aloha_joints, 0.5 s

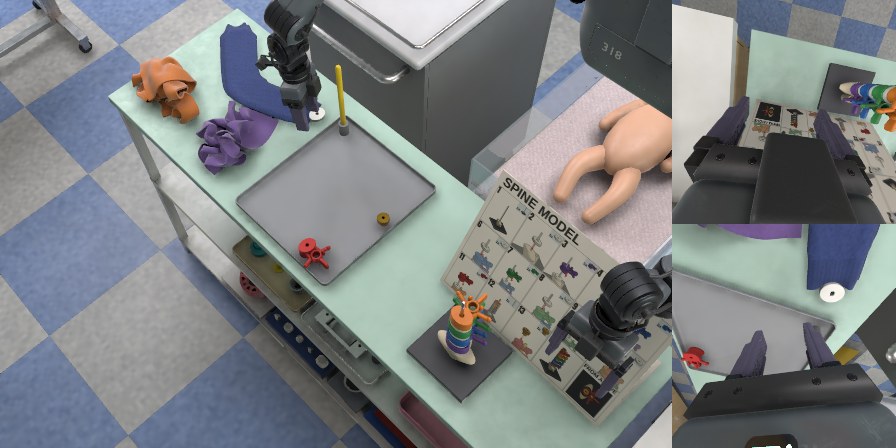R joints 69 79 -123 72 -36 20 -29, 295 -629 105, 2 16 -99, -88 -47 -9, 53. L joints -12 2 -8 126 -17 -98 25, 393 181 233, 29 0 -96, 0 -100 0, 94. Torso joints 609. Base. Camera 949 312 1504, -31 -42 -85, -73 68 -7
[-0.211, 0.031, -0.137, 2.206, -0.302, -1.703, 0.436, 1.00, 1.209, 1.375, -2.148, 1.253, -0.635, 0.346, -0.501, 0.56, 0.609, 0.000, 0.000, 0.000]

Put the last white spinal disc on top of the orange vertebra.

[-0.211, 0.032, -0.137, 2.205, -0.302, -1.703, 0.436, 1.00, 0.960, 1.348, -2.147, 1.076, -0.395, 0.514, -0.329, 0.56, 0.609, 0.000, 0.000, 0.000]
